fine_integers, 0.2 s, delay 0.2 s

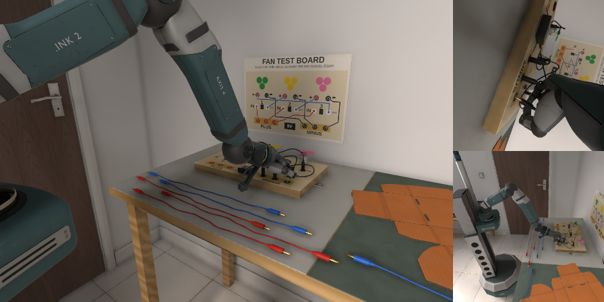R 637 -369 51, 28 -82 -50, 95 32 0, 0, tips 18 36 105, 19 56 107, 6 45 63. Base. Camera -124 -415 364, 90 30 -31, 31 -95 -3
63726,-36933,5116,12755,17723,-7346,0,1789,3626,10549,1869,5558,10725,630,4534,6268,0,0,0

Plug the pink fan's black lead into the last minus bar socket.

63618,-36762,4996,12731,17724,-7371,0,1985,4999,9792,2158,4280,9879,631,4498,6270,8,0,2
